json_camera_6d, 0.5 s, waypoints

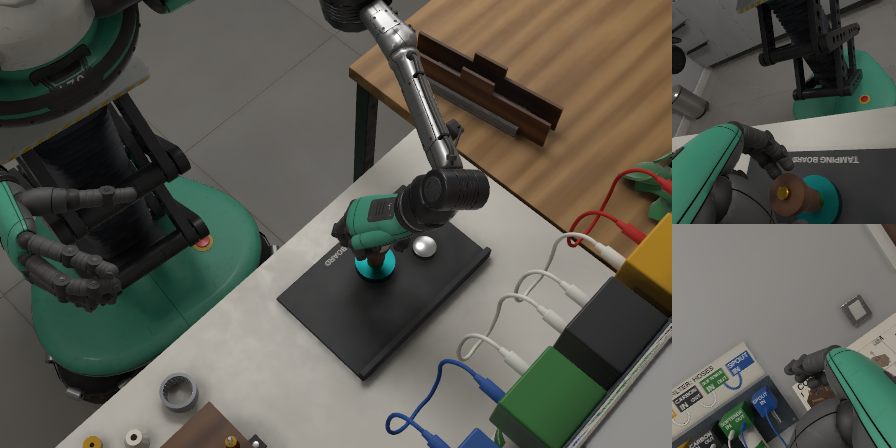R -217 9 811, 99 6 10, 4 67 -74, 96, tips 15 -12 123, 21 106 124, 4 106 125, -13 107 122, -28 104 102. L 58 25 1170, 8 48 87, 97 14 -17, 46, tips 15 -16 124, 24 -77 125, 6 -77 125, -10 -40 61, -22 -40 55. Base. Camera 1128, 0 -48 -88
{"right": {"position": [-0.217, 0.009, 0.811], "rotation": [0.111, -0.742, -0.662, 0.037, 0.668, -0.743], "gripper": 0.096, "thumb": [0.015, -0.012, 0.123], "index": [0.021, 0.106, 0.124], "middle": [0.004, 0.106, 0.125], "ring": [-0.013, 0.107, 0.122], "little": [-0.028, 0.104, 0.102]}, "left": {"position": [0.058, 0.025, 1.170], "rotation": [0.208, -0.865, 0.457, 0.975, 0.145, -0.169], "gripper": 0.046, "thumb": [0.015, -0.016, 0.124], "index": [0.024, -0.077, 0.125], "middle": [0.006, -0.077, 0.125], "ring": [-0.010, -0.040, 0.061], "little": [-0.022, -0.040, 0.055]}, "base": [0.000, 0.000, 0.000]}

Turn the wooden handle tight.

{"right": {"position": [-0.217, 0.008, 0.811], "rotation": [0.111, -0.743, -0.660, 0.036, 0.666, -0.745], "gripper": 0.096, "thumb": [0.015, -0.012, 0.123], "index": [0.021, 0.106, 0.124], "middle": [0.004, 0.106, 0.125], "ring": [-0.013, 0.107, 0.122], "little": [-0.028, 0.104, 0.102]}, "left": {"position": [0.058, 0.024, 1.169], "rotation": [-0.807, -0.517, 0.286, 0.589, -0.743, 0.317], "gripper": 0.046, "thumb": [0.015, -0.015, 0.124], "index": [0.024, -0.077, 0.125], "middle": [0.006, -0.077, 0.125], "ring": [-0.010, -0.040, 0.065], "little": [-0.021, -0.039, 0.060]}, "base": [0.000, 0.000, 0.000]}
